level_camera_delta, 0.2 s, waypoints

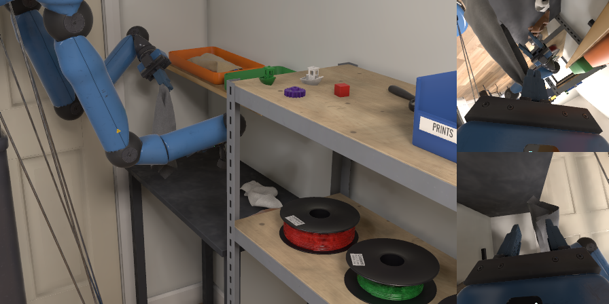R -100 716 1869, -50 58 64, -79 1 -62, 50. L -194 551 1990, 47 57 -67, 76 -65 -3, 2. Base. Camera 899, 0 36 93, 100 0 0

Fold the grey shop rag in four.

R500500500 L506500504517519476498 B500500500
